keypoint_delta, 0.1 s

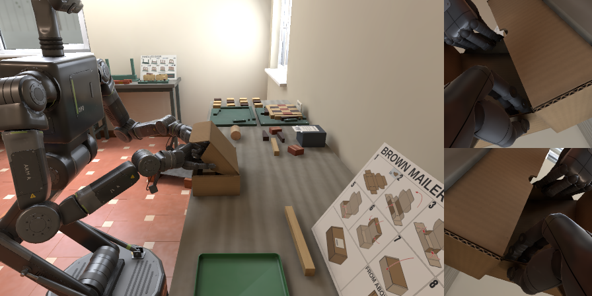R -42 416 846, 98 20 -7, 7 0 100, 0, tips 12 32 124, 25 46 124, 5 44 124, -10 43 54, -22 42 50. L -45 417 1029, 98 20 7, -7 1 100, 0, tips 13 -31 124, 24 -46 124, 6 -45 121, -10 -43 54, -22 -42 51. Base. Camera 1304, -1 39 92, 100 2 0

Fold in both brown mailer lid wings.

R500517500498505500498505500t508524491i496492496m500497499r500499502l501499501 L501517500499505501499505501t507477492i496509496m500502499r500501502l500500500 B500500500
